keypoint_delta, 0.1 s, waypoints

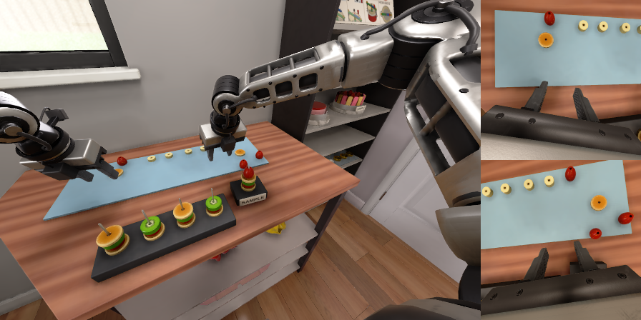R -63 277 409, -19 91 37, 89 0 46, 50. L -360 276 309, -6 91 41, 99 0 15, 50. Base. Camera 388, 0 59 81, 100 0 0

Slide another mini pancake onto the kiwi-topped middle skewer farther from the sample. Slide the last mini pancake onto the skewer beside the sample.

R529523565506499509511499498 L471522552486500506490500488 B500500500
